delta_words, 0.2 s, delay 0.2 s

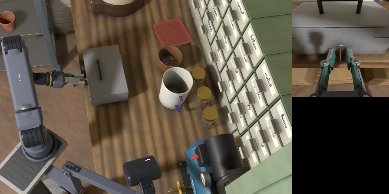R -168 1481 775, 92 34 20, 22 -4 -97, 25. Camera 2393, 8 90 43, 100 -9 0

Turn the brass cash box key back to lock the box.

R left 27 up 20 near 5 tipaway 1 tipleft 3 open 40
